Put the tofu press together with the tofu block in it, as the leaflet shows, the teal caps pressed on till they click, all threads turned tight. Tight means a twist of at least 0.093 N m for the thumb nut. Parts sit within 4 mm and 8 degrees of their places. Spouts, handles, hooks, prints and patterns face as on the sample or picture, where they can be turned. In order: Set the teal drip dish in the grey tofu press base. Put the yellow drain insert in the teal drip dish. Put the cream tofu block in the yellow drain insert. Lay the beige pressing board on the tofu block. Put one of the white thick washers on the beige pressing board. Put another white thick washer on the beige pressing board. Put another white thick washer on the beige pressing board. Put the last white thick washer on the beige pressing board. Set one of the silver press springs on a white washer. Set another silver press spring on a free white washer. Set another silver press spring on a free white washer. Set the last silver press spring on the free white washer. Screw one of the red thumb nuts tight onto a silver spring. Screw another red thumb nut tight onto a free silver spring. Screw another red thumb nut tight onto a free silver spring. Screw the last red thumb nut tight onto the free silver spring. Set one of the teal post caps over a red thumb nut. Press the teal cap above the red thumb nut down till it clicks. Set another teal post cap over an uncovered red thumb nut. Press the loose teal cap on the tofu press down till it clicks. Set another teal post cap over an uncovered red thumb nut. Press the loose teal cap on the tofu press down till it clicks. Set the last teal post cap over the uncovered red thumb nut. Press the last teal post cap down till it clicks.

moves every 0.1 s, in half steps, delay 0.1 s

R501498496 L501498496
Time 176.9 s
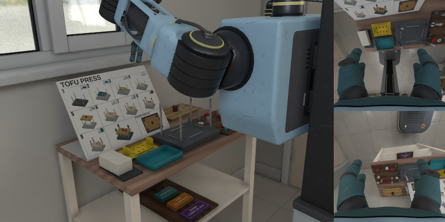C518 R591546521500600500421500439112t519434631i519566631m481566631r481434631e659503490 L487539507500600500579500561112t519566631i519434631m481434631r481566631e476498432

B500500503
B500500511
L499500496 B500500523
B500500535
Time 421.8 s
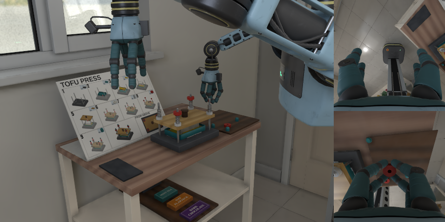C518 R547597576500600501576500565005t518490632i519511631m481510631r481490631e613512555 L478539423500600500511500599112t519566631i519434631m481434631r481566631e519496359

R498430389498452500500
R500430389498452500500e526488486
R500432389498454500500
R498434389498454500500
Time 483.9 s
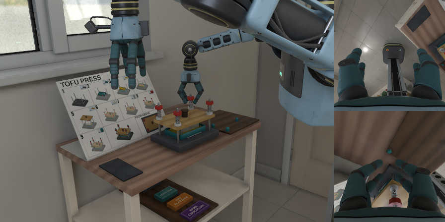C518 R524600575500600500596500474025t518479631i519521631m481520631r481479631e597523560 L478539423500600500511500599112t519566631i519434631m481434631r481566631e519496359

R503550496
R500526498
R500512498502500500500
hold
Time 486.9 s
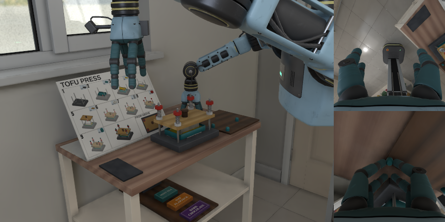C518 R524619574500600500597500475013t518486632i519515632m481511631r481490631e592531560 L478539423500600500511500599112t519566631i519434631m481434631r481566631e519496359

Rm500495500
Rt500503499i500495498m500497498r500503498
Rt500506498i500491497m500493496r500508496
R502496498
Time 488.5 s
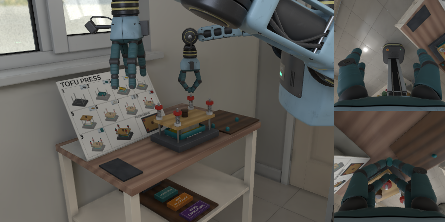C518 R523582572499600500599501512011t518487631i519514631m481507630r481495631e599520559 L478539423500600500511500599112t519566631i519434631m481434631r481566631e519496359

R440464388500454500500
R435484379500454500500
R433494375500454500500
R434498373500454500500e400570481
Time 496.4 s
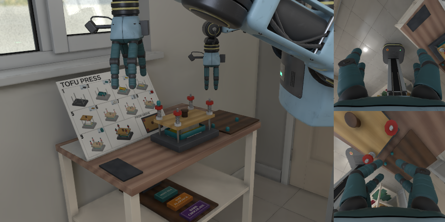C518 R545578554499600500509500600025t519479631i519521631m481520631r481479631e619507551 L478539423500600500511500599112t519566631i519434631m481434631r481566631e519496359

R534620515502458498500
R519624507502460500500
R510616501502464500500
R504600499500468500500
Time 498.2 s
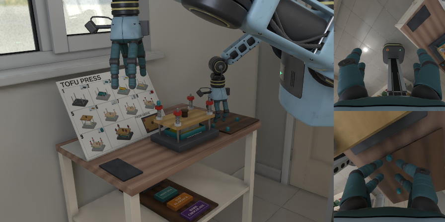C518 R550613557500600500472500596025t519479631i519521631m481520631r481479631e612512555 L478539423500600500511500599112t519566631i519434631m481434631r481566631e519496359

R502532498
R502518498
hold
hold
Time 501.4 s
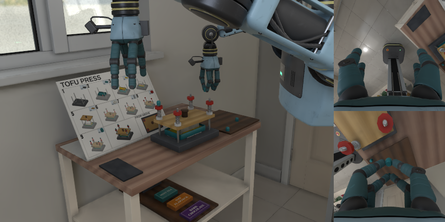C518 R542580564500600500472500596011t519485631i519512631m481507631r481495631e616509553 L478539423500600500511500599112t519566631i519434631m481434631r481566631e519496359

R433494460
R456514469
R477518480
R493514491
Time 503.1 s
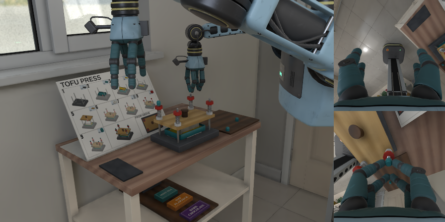C518 R527580558500600500472500596011t519485631i519512631m481507631r481495631e604518558 L478539423500600500511500599112t519566631i519434631m481434631r481566631e519496359

R503512496
R502512498
R502512498
R502512498
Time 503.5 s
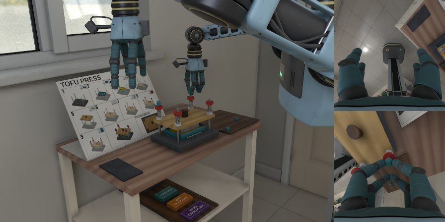C518 R527582558500600500472500596011t519485631i519512631m481507631r481495631e603518558 L478539423500600500511500599112t519566631i519434631m481434631r481566631e519496359

hold
R500504498t500504499i500493498m500495498r500506498
Rt500501499i500498499m500498499r500502499
Rt500499500i500501500m500501500r500499500
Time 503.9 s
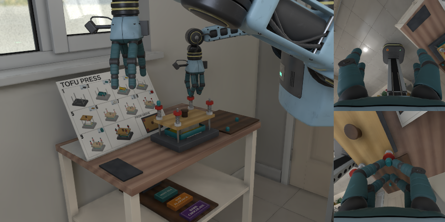C518 R527584558500600500472500596011t519485631i519512631m481507631r481495631e603518558 L478539423500600500511500599112t519566631i519434631m481434631r481566631e519496359

R502500498t500497500i500503500m500503500r500497500
Rt500495500i500505500m500505500r500495500
Rt500492500i500507500m500511500r500487500
Rt500497500i500505500
Rt500501500
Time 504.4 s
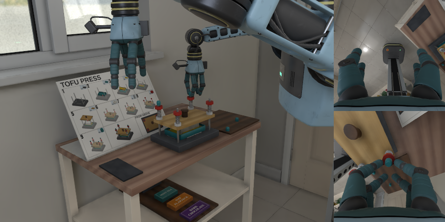C518 R527584558500600500472500596024t519478631i519518631m481515631r481487631e603518558 L478539423500600500511500599112t519566631i519434631m481434631r481566631e519496359

hold
hold
R503488496
R503480496t500504500i500495500m500495500r500505500
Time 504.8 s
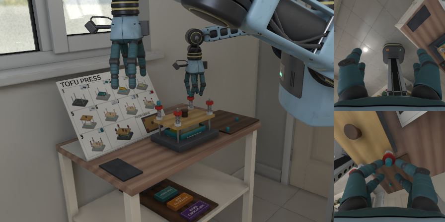C518 R527584558500600500472500596023t519480631i519520631m481520631r481481631e603518558 L478539423500600500511500599112t519566631i519434631m481434631r481566631e519496359

R503472496
R503472496t500504500i500495500m500495500r500505500
R503478496t500504500i500495500m500495500r500505500
Rt500504500i500495500m500495500r500505500
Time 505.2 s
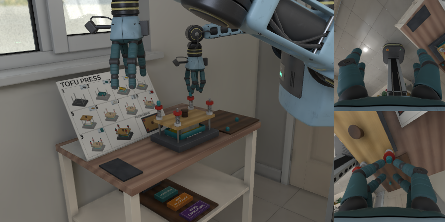C518 R527580558500600500472500596014t519485631i519515631m481515631r481486631e604518558 L478539423500600500511500599112t519566631i519434631m481434631r481566631e519496359

Rt500504500i500495500m500495500r500505500
Rt500504500i500495500m500495500r500505500
Rt500504500i500495500m500495500r500505500
Rt500504500i500495500m500495500r500505500
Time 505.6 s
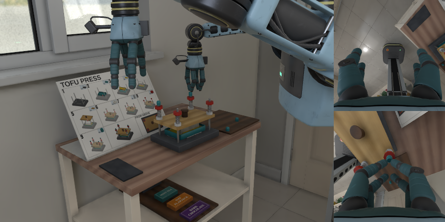C518 R527579558500600500472500596004t519490631i519510631m481509631r481491631e604517558 L478539423500600500511500599112t519566631i519434631m481434631r481566631e519496359

R503504496t500504500i500495500m500496500r500504500
R502508498t500504501
R502514498t500503499i500495498m500494498r500506498
R500516498t500504498i500493497m500492497r500508497
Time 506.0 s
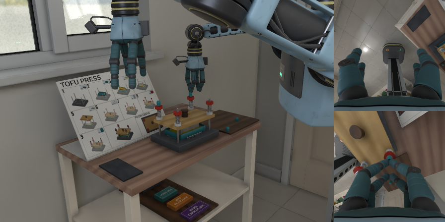C518 R527580558500600500472500596000t519493632i519506632m481507632r481493632e604517558 L478539423500600500511500599112t519566631i519434631m481434631r481566631e519496359

R502520498t500505497i500491496m500490496r500510496
R503524496t500507497i500490496m500489495r500511495
R503528496
R501532496
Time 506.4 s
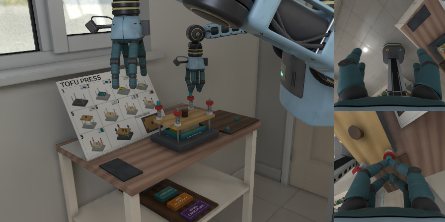C518 R527581558498600500472499596000t519493631i519506631m481506632r481494632e604517558 L478539422500600500511500599112t519566631i519434631m481434631r481566631e519496359

Rt500506498
R500530498
R500530498
hold
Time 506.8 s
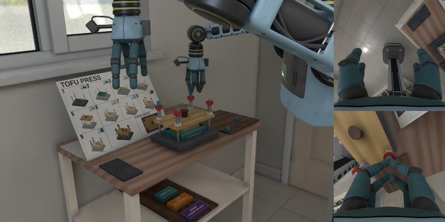C518 R527581558497600501472499596000t518493631i519506630m481506632r481494632e604517558 L478539422500600500511500599112t519566631i519434631m481434631r481566631e519497360

hold
R500520498
R500508498
R504484499499498494500
R514464502499496494500
R545476513501490496500t500501499i500496498m500495497r500505497
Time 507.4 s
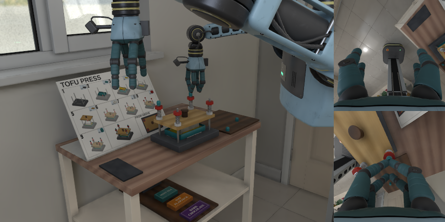C518 R527581558498600500472500596000t518494631i519506631m481506632r481494632e604517558 L478539422500600500511500599112t519566631i519434631m481434631r481566631e519497360

R579500524500484498500t500492500i500507500m500506499r500493499e564458477
R605536529500480500500t500487500i500514500m500514499r500486499e575452469
R610558534500478500500t500488500i500514500m500514500r500486500
R610570536500476500500t500492500
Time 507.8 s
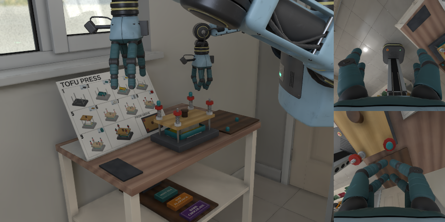C518 R537580561500600500465500594007t519487631i519511631m481511631r481489631e612512555 L478539423500600500511500599112t519566631i519434631m481434631r481566631e519496359

R606574536500476500500i500505500
R606576536500478500500
R608574534500478500500
R608574534500478498500
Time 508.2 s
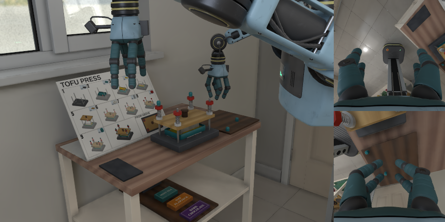C518 R554592567499600500453500588025t519479631i519520631m481521631r481480631e622506549 L478539423500600500511500599112t519566631i519434631m481434631r481566631e519496359

R606572534502478498500e527496484
R596568532502480498500
R585558529502482500500
R564544519500486500500
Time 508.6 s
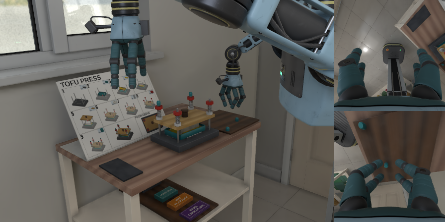C518 R570604573500600500443500582025t519479631i519520631m481521631r481479631e627504546 L478539423500600500511500599112t519566631i519434631m481434631r481566631e519496359

R543528512500490500500
R523514505
R512506502
hold
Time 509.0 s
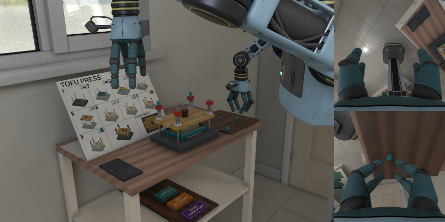C518 R579610576499600500437500578025t519479631i519520631m481521631r481479631e628505546 L478539423500600500511500599112t519566631i519434631m481434631r481566631e519496359

hold
hold
R502498498
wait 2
R500508498
R500518498
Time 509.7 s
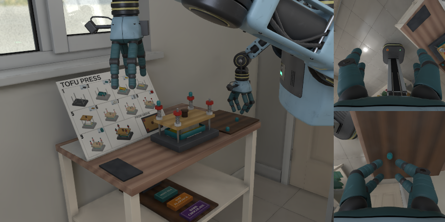C518 R579611576500600500437500578025t519479631i519520631m481521631r481479631e628505546 L478539423500600500511500599112t519566631i519434631m481434631r481566631e519496359

R500534498
R500542498
R500540498
R500532498
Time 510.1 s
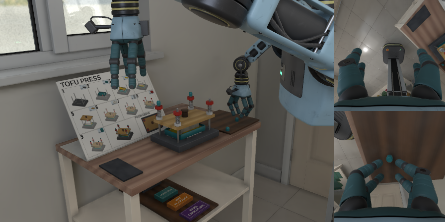C518 R579616576500600500437500578025t519479631i519520631m481521631r481479631e626506548 L478539423500600500511500599112t519566631i519434631m481434631r481566631e519496359

R500518498
hold
R502502498
Rt500505500i500495500m500495500r500506500
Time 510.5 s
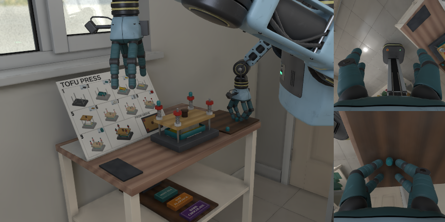C518 R579619576500600500437500578025t519479631i519520631m481521631r481479631e624508549 L478539423500600500511500599112t519566631i519434631m481434631r481566631e519496359

hold
Rt500505500i500495500m500495500
Rt500505500i500495500m500495500r500506500
Rt500505500i500495500m500495500r500506500
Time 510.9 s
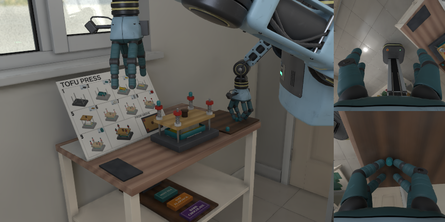C518 R579620576500600500437500578015t519484631i519516631m481516631r481485631e624508549 L478539423500600500511500599112t519566631i519434631m481434631r481566631e519496359

Rt500505500i500495500m500495500r500506500
Rt500499500i500500499m500495500r500506500
Ri500500499m500495500r500506500
Rm500495500r500505500
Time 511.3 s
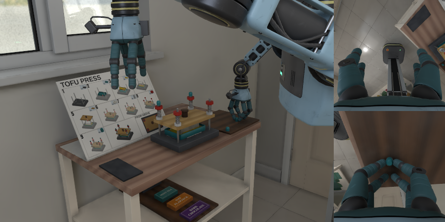C518 R579620576500600500437500578013t519486632i519515632m481510631r481492631e624508549 L478539423500600500511500599112t519566631i519434631m481434631r481566631e519496359

Rm500494500
Rt500504499i500495499m500496498r500504498
Rt500507498i500490497m500492496r500509496
Rt500507498
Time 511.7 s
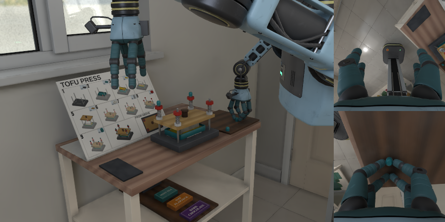C518 R579620576500600500437500578012t519486631i519514631m481507631r481494632e624508549 L478539423500600500511500599112t519566631i519434631m481434631r481566631e519496359

R500490498r500508496
R500478498
R499458494500498500500
R492438489500496500500e526480477
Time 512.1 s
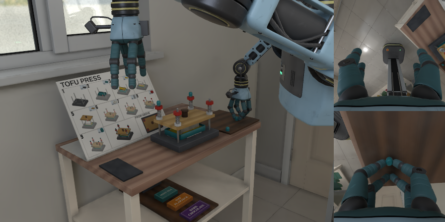C518 R579618576500600500437500578010t519487631i519514631m481507631r481495631e624508549 L478539423500600500511500599112t519566631i519434631m481434631r481566631e519496359

R476422472500492500500e524476475
R458414455500488500500e522476477
R442412441500486500500e511480483
R433414434500486500500
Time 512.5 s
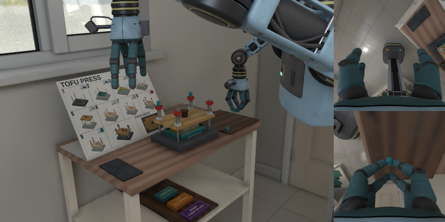C518 R574606572500600500434500575010t519487631i519514631m481507631r481495631e628504545 L478539423500600500511500599112t519566631i519434631m481434631r481566631e519496359

R430418429500484500500
R428420427500484500500
R426422425500484500500
R426422425498484500500
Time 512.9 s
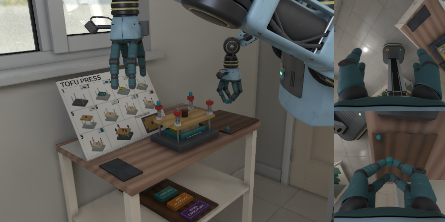C518 R563593561500600501428500569010t519487631i519514631m481507631r481495631e629501544 L478539423500600500511500599112t519566631i519434631m481434631r481566631e519496359

R426424425498484500500
R428430427498484502500
R433442432500486502500
R444458441500490502500
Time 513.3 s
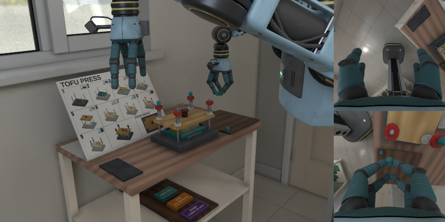C518 R551581550500600500422500562010t519487631i519514631m481507631r481495631e625502547 L478539423500600500511500599112t519566631i519434631m481434631r481566631e519496359

R462478458
R477496474498496500500
R490506486
R497508493
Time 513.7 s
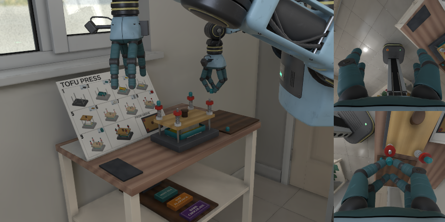C518 R544577543500600500420500559010t519487631i519514631m481507631r481495631e619505551 L478539423500600500511500599112t519566631i519434631m481434631r481566631e519496359

hold
hold
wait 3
R497502493
R492506489
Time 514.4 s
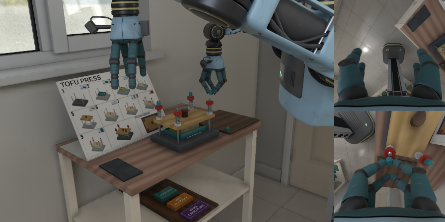C518 R544578543500600500419500559010t519487631i519514631m481507631r481495631e618506551 L478539423500600500511500599112t519566631i519434631m481434631r481566631e519496359

R492510489
R495512491
R499512496
R501512496
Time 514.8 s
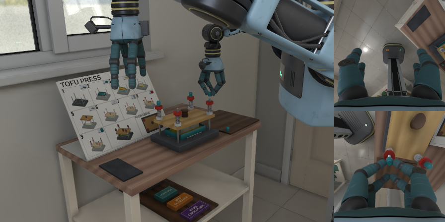C518 R543580542500600500419500559010t519487631i519514631m481507631r481495631e616507552 L478539423500600500511500599112t519566631i519434631m481434631r481566631e519496359

R502512498
R502514498
R502514498
R503512496
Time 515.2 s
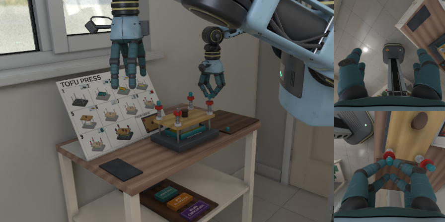C518 R543582542500600500419500559010t519487631i519514631m481507631r481495631e616507553 L478539423500600500511500599112t519566631i519434631m481434631r481566631e519496359

R502508498
Rt500504498i500493497m500494497r500506497
Rt500501499i500498499m500498499r500502499
R500500498t500499500i500501500m500501500r500499500
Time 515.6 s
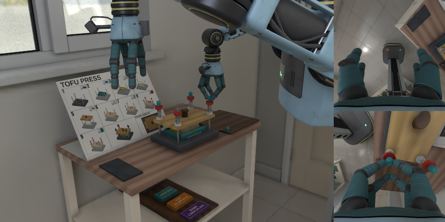C518 R543584542500600500419500559010t519487631i519513631m481507631r481495631e615507553 L478539423500600500511500599112t519566631i519434631m481434631r481566631e519496359

Rt500497500i500503500m500503500r500497500
Rt500495500i500505500m500505500r500495500
Rt500491500i500508500m500511500r500487500
Rt500496500i500504500
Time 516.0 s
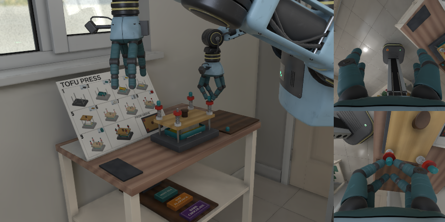C518 R542584542500600500419500559016t519484631i519516631m481510631r481492631e615507553 L478539423500600500511500599112t519566631i519434631m481434631r481566631e519496359

hold
Ri500499500
Rt500501500
hold
